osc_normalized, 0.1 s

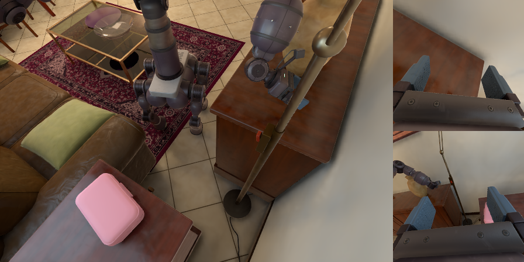R 692 -222 705, 23 97 0, 97 -23 -9, 94. L 499 665 371, 15 91 -39, 98 -8 20, 94. Camera 981 446 892, -48 -16 -86, -19 98 -8

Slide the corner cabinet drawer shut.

[0.000, 0.000, 0.000, 0.000, 0.000, 0.000, -1.00, -0.047, 0.061, -0.028, 0.020, 0.035, 0.116, -1.00]
